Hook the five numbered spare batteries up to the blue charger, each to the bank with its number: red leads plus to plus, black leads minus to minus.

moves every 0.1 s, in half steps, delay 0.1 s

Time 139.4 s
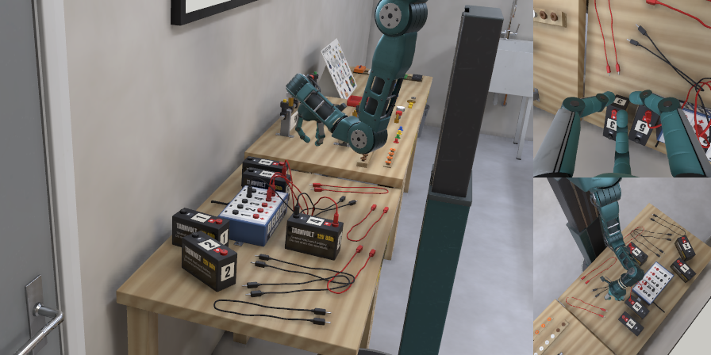C523 R553666732520592533440538430026t500479653i519511653m481511653e580638659

R564580499526512474500
R549596487517504481500
R539606480509498484500
R533608479506498487500
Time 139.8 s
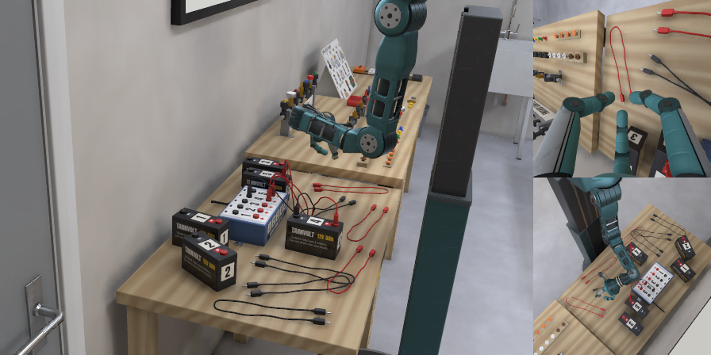C523 R566683732537581545443559443026t500479653i519511653m481511653e586639654

R529608480503496488500
R525604483504496491500
R520582485503496493500
R513556490502496495500
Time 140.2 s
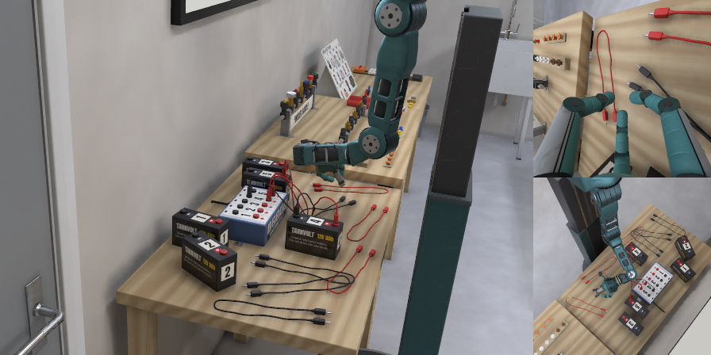C523 R572704728543576549450565443026t500479653i519511653m481511653e584639655

R507528494
R503510497500500500500
hold
R500500500
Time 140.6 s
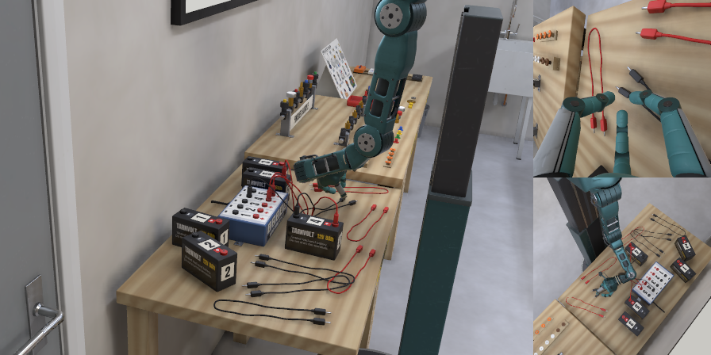C523 R574710727543575550451567443026t500479653i519511653m481511653e582639656

hold
hold
R512512512500502500500
R521526522
R522536525
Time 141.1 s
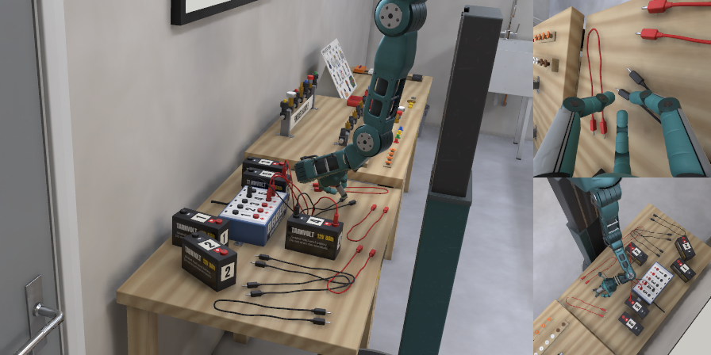C523 R576712729544575550451567444026t500479653i519511653m481511653e581638658

R514538519503500499500
R507530510
R501518503500500500500
hold
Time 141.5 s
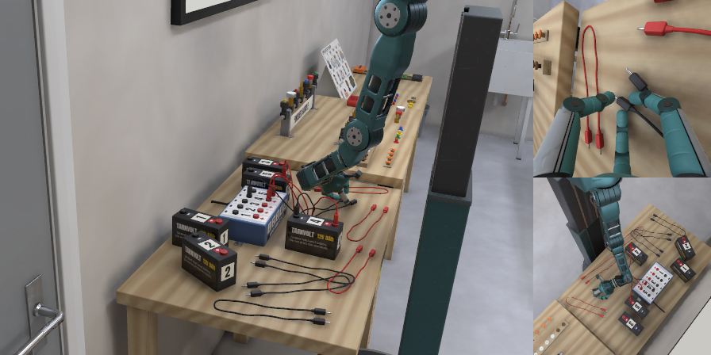C523 R578718732544574551451568445024t500479653i517510652m483510652e575637663

hold
Ri503501501
Rm497502501
Rt500504499i500500501m500500501
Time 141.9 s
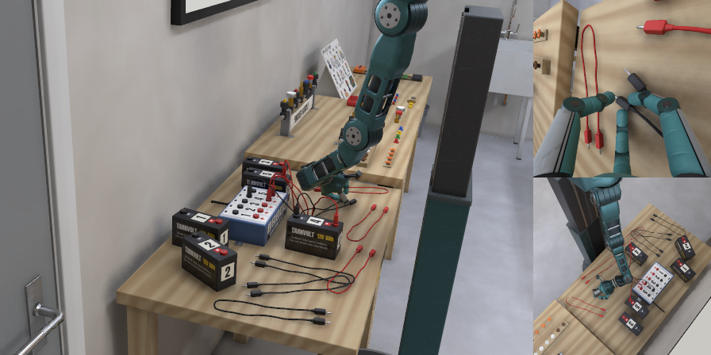C523 R578718732544574551451567445023t500479653i516509651m484509652e575637663

Rt500506499i498499501m502499501
Rt500506500
R503506499t500504500i498499501m502499501
Rt500504500i502501501m498501501
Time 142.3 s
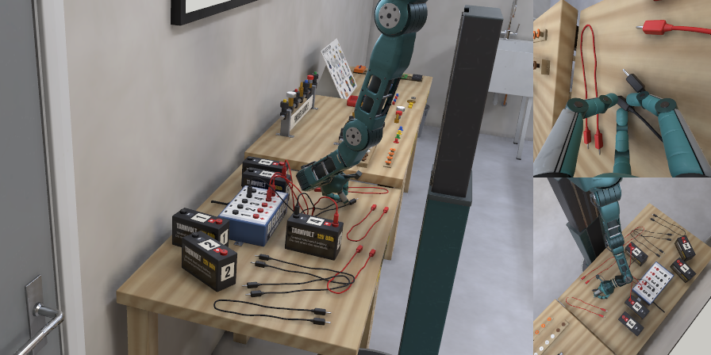C523 R578718732544574551451567445015t500485652i514508652m486508652e575637663

Rt500505500
Rt500505500
Rt500505500
Rt500505500
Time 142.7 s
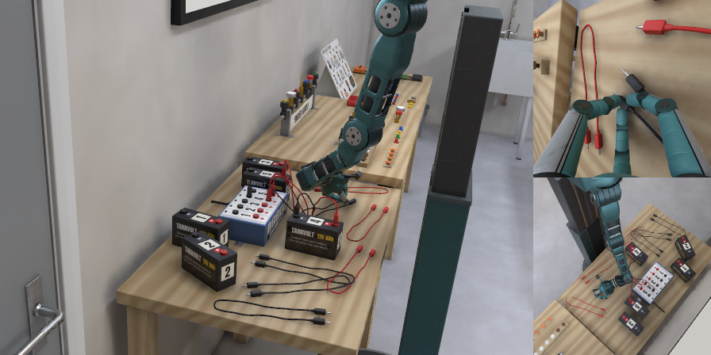C523 R578718732544574551451567444011t500490653i514508651m486508651e575637663

Rt500503499i499499500m502499500
Rt500506497i494497498m506496498
Ri494496498
hold
R503498499t500506497i493496497m507496497
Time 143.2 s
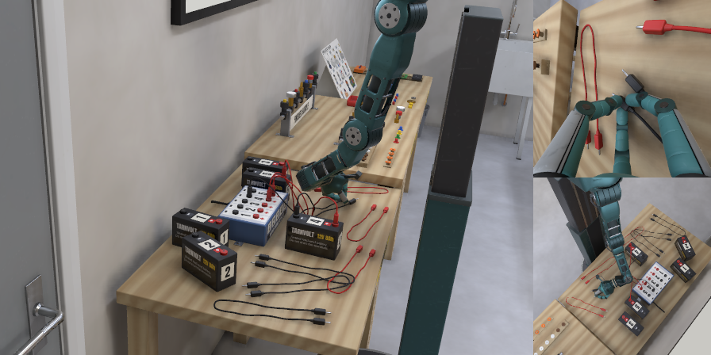C523 R578718732544574551451567445009t500492652i513508651m487507651e575637664

R503488499t500507496i492495496m508495496
R503476499t500507496i491495495m510494495
R500470500t500506497i490494495
R501474498t500506497i489494494m512493494
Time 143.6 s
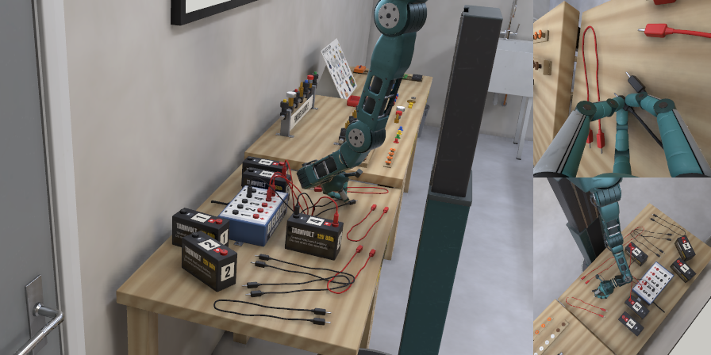C523 R578715732544574550451567444006t500495650i513507651m487507652e579638660

R501480498t500506497i488493494m513493493
Rt500507496i487492493m514492492
Rt500507496i486492492m514492491
Ri485492491m515491491
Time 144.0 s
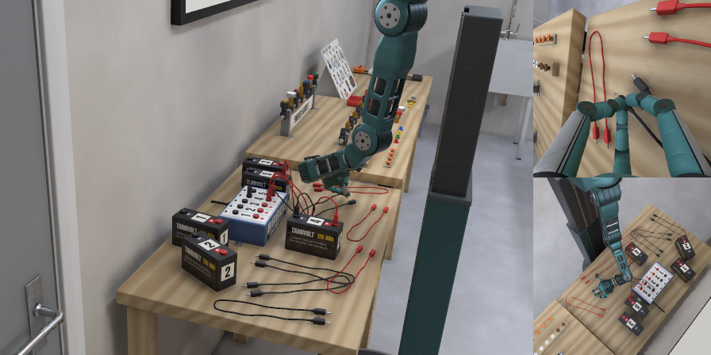C523 R578712731544574550451567444005t500497650i512507651m488507652e581638658

Rt500507496
hold
hold
R497498501504510511500
R495496502505522524500
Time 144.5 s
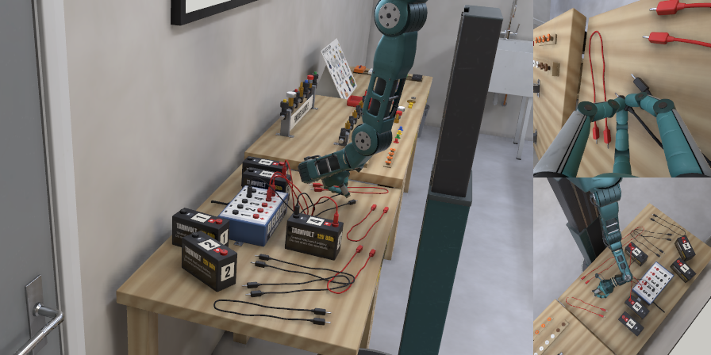C523 R578712731544574550451567444004t500497650i512507651m488507652e581638658

R492492503506534535500
R494490499505544544500
R493482495502550546500
R495470491497548547500
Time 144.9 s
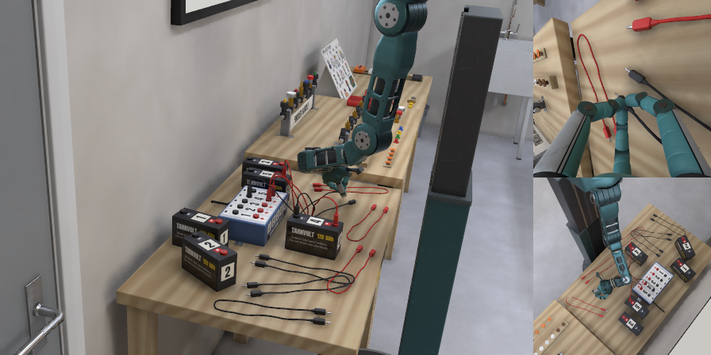C523 R576710731535583543422552464004t500497650i512507651m488507652e582638658

R490442483489536541500
R485418474480520535500
R474402469480494520500
R462396472486472503500
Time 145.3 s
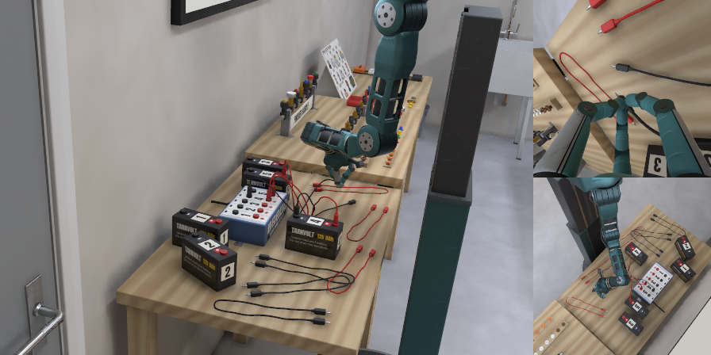C523 R573697727518594529405525479004t500497650i512507651m488507652e586639654

R445400476493456490500
R429410478497448486500
R416424477500446485500
R406434476500448485500
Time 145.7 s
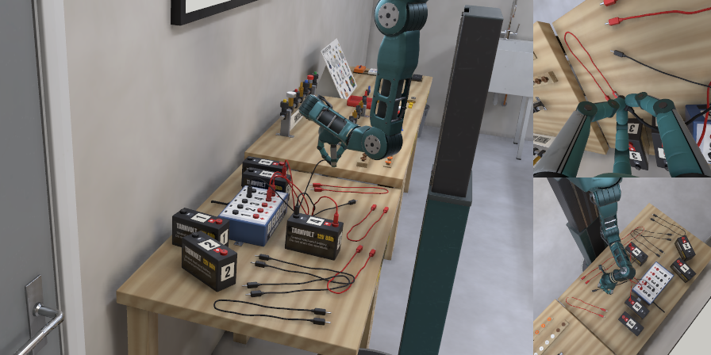C523 R561678721515595529418528450004t500497650i512507651m488507652e587639653

R398448473499448487500
R395460470498450490500
R393474464495452491500
R392484462492456492500
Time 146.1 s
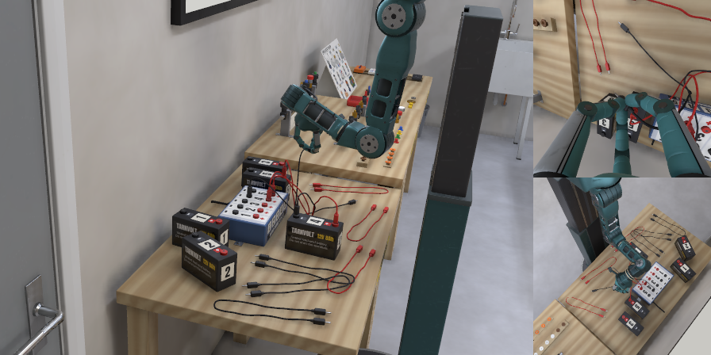C523 R540668715512594533444534425004t500497650i512507651m488507652e579638656

R391494459488456493500
R391504459482458492500
R393516460474458491500
R397530466465462489500
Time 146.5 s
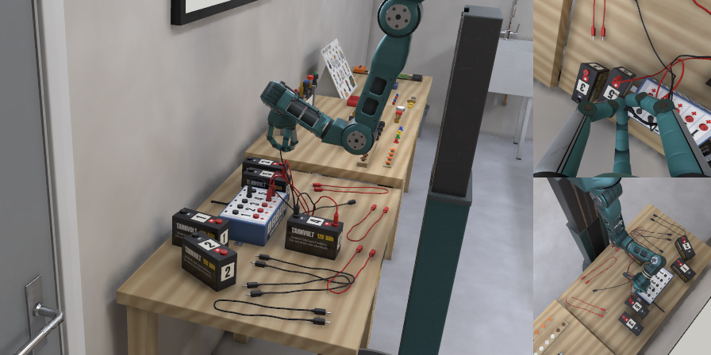C523 R521667708509595529468530410004t500497650i512507651m488507652e570637658

R411546483453468488500
R433558503442476488500
R463560521435486493500
R486556531432496501500
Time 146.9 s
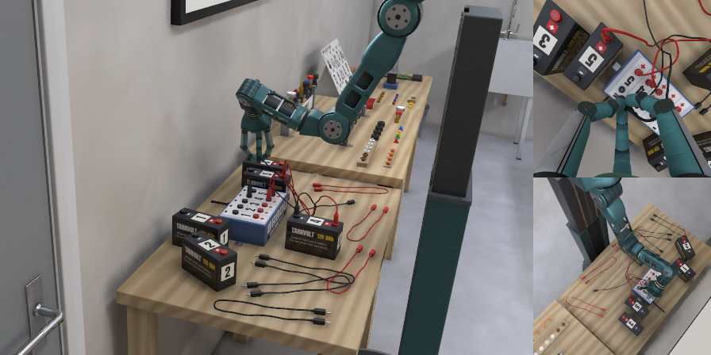C523 R502676703515599500493501400004t500497650i512507651m488507652e554631664

R504548530431506507500
R509540519433510512500
R507532503441514516500
R505528493449514517500
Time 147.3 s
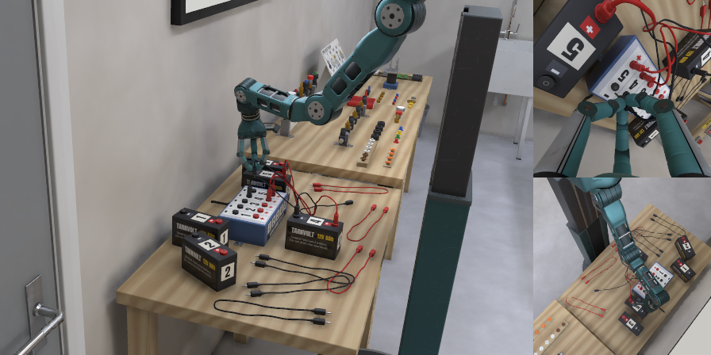C523 R501687707510585449492449414004t500497650i512507651m488507652e547622683

R501524492471510511500
R500520496489504504500
hold
R500504500
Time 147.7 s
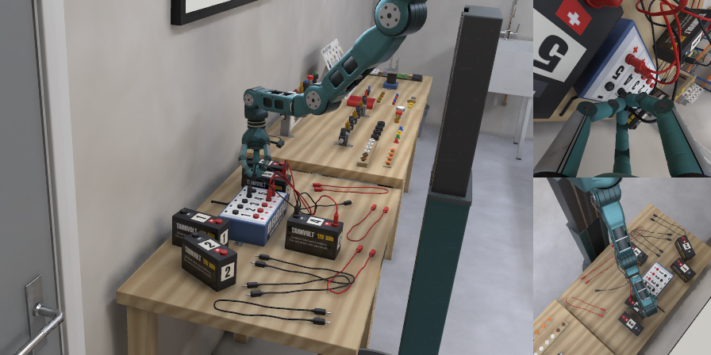C523 R501691705502575434491434425004t500497650i512507651m488507652e547620688

Rt500506497i484492491m516492491
Ri484492491m516492491
Ri484492491m516492491
Ri484492491m516492491
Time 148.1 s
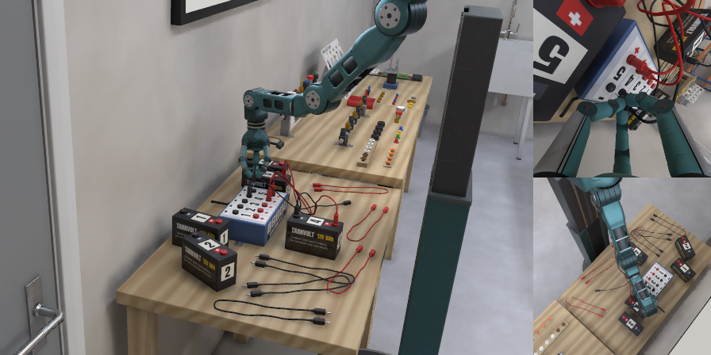C523 R501691705502575434491434425004t500497650i512507651m488507652e547620688

R501500498i484492491m516492491
R503504499i484492491m516492491
R504508500i484493491m516492491
R504508502i484493491m516493491
Ri484493491m516493491
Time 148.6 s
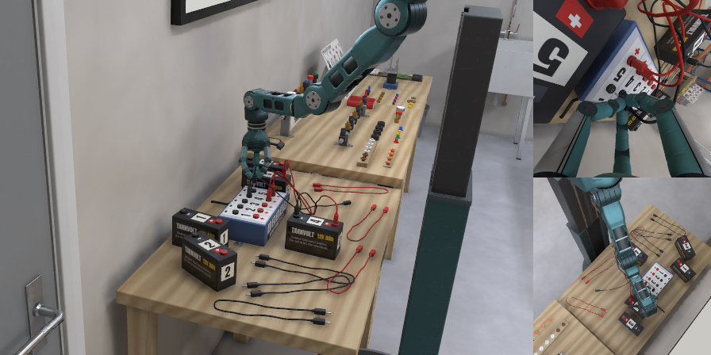C523 R502692705502575434491434425004t500497650i512507651m488507652e547620688

Ri484493491m516493491
Ri484493491m516493491
Ri484493491m516493491
Ri484493491m516493491
Ri484493491m516493491
R498506499503500499500i484493491m516493491
R499510497508500497500i484493491m516493491
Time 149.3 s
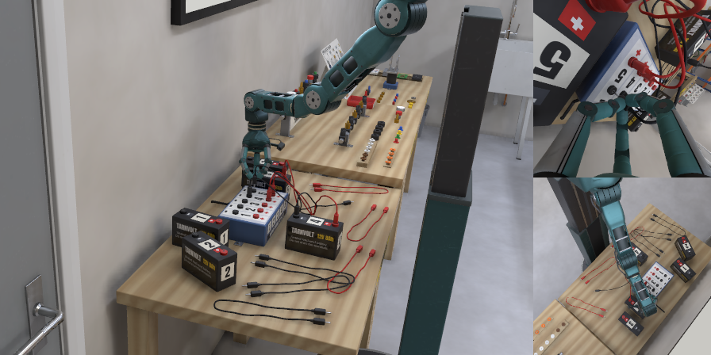C523 R502693705502575434491435425004t500497650i512507651m488507652e547620688

R499514497i484493491m516493491
R499514497i484493491m516493491
R498510499i484493491m516493491
R500506500i484493491m516493491
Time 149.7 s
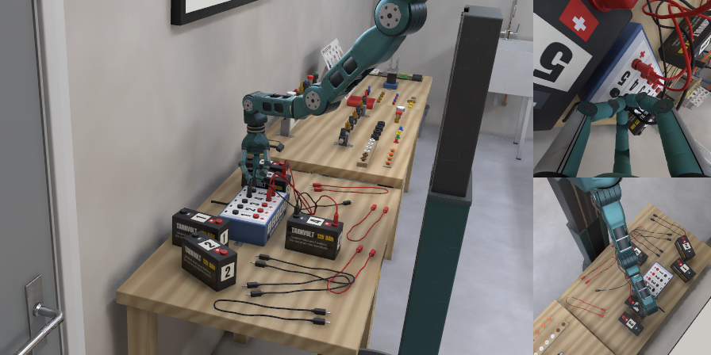C523 R502695705503577437491437423004t500497650i512507651m488507652e547620687

Ri484493491m516493491
R500506500i484493491m516493491
R501506498i484493491m516493491
R501506498i484493491m516493491
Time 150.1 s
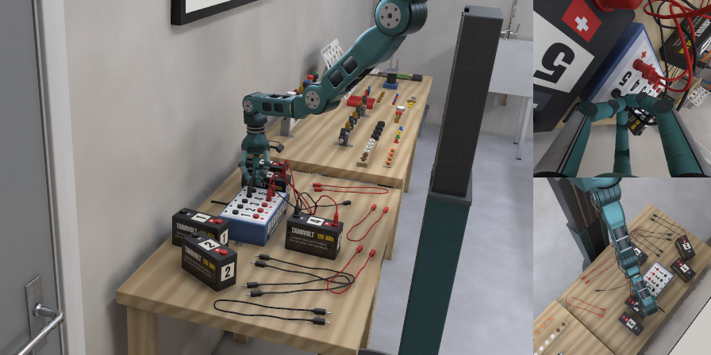C523 R502695705503577437491437423004t500498650i512507651m488507652e546620687

R502508496i484493491m516493491
Ri484493491m516493491
Rt500505497i484493491m516493491
R500506496i484493491m516493491
Ri484493491m516493491
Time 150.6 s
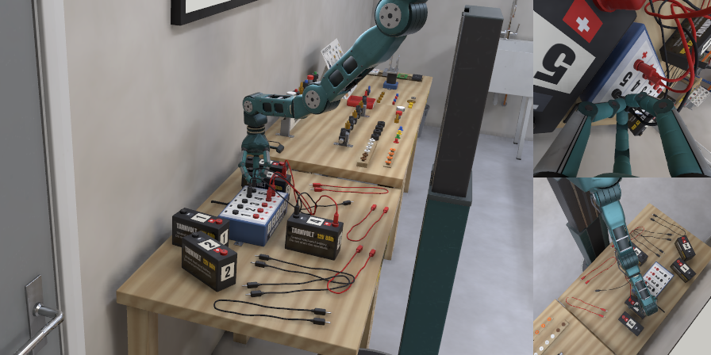C523 R502696705502577437491437423003t500498649i512507651m488507652e546620687

Ri484493491m516493491
Ri484493491m516493491
R502506496i484493491m517493491
R502506496i484493491m517493491
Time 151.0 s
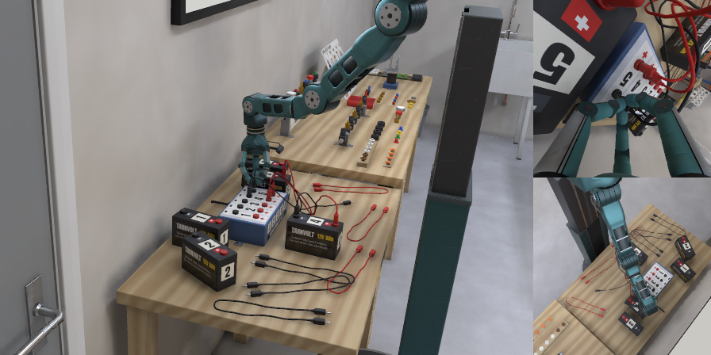C523 R502696705503577437491437423003t500498649i512507651m488507652e546620687

R502508496i483494491m517493491
Ri483494491m517493491
R500508496i483494491m517493491
Ri483494491m517494491
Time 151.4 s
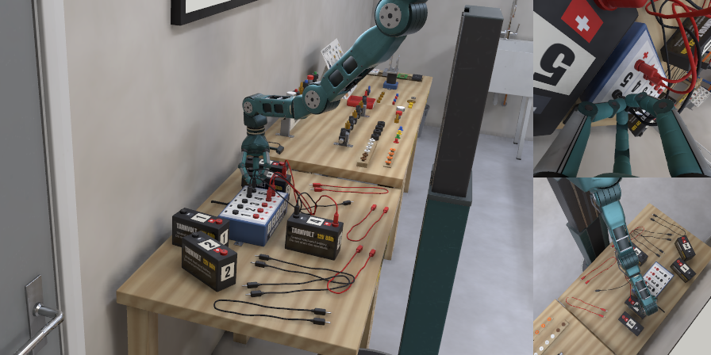C523 R502696705502577437491437423003t500498649i512507651m488507652e546620687

Rt500504498i483494491m517494491
R502508496i483494491m517494491
Ri483494491m517494491
Ri483494491m517494491
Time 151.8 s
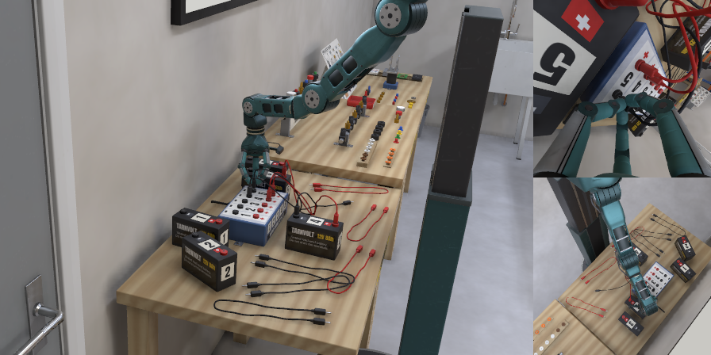C523 R502697705502577437491437423003t500498649i512507651m488507652e546619688

Ri483494491m517494491
Ri483494491m517494491
R498500499t500503498i487495493m513495493
R499500497t500501499i495498498m505498498
R502500496t500499500i501500500m499500500
Rt500499500
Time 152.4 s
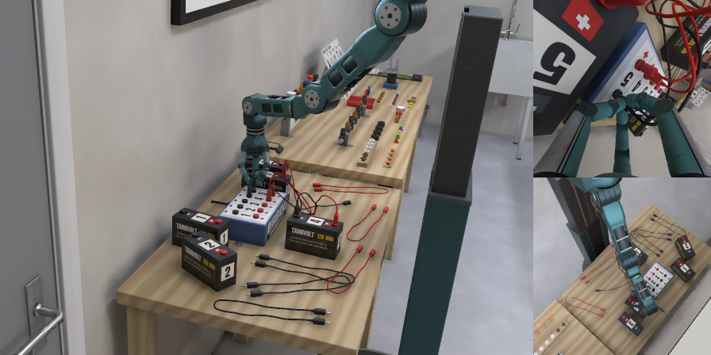C523 R501696705503577437491437423005t500497649i513507652m487508652e546620687

R503498499503500499500t500498500i501501500m499501500
R499494497517496501500t500497500i502501499m498501499
R499488493535494504500t500491501i505503500m495503500
R500484489545492507500t500488502i507504500m495503500
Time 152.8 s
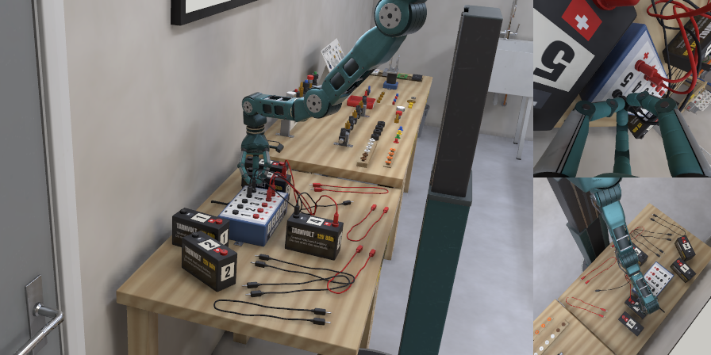C523 R502695705503584447493447416011t500493650i515509651m485509652e550625681

R501482487548492506500t500488503m497502501
R501482487548490506500t500492502i502501501m500500501
R499484487546490505500i498499501m502499500
R499484487546492505500i497498501
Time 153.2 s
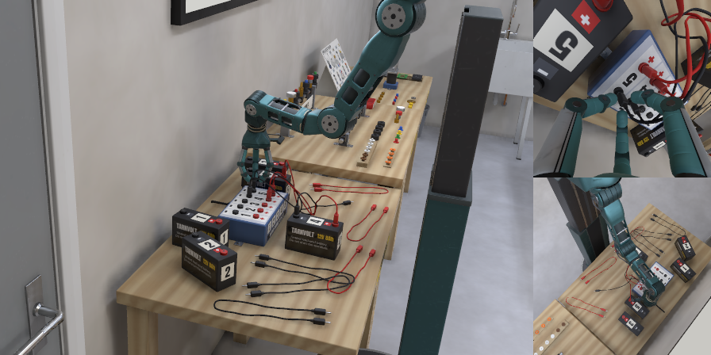C523 R502692703502597474500474403025t500482652i520512652m482511653e557631670

R499486487544492504500t500499500
R500490489531494505500
hold
hold
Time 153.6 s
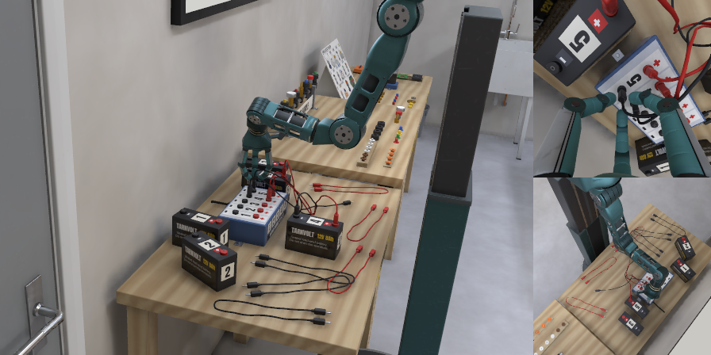C523 R502690701499600500505500400023t500481652i518510653m483510652e565635661

hold
hold
hold
Rt500504500i495497500m504498500
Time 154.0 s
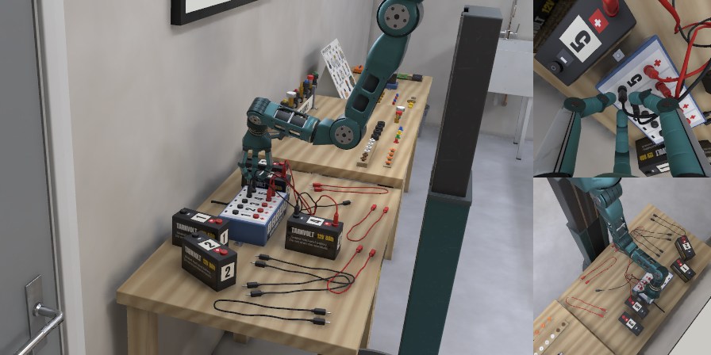C523 R502690702499600500505500400023t500481652i517510653m483510652e565635661

R500500500
Rt500504500
Rt500504500i495497499m504498500
Rt500504500i495497499m504498500
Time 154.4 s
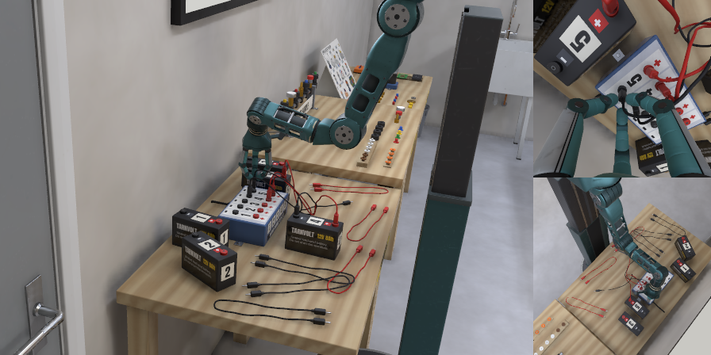C523 R502690702499600500505500400013t500485652i512507653m487508652e564635661

Rt500504500i495497500m504498500
Rt500504500i496498500m504498500
Rt500504500i496498500m504498500
Rt500504500i495497500m504498500
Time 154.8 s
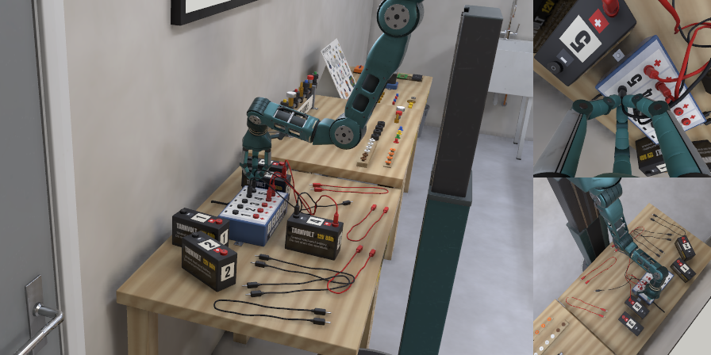C523 R502690702499600500505500400004t500490652i508505653m490506653e564635661

R500506500t500505500m505497500
R500512500t500505500i494497499m506497499
R500516500t500505500i498499499m502499499
R501522498t500503499i496498498m504498498
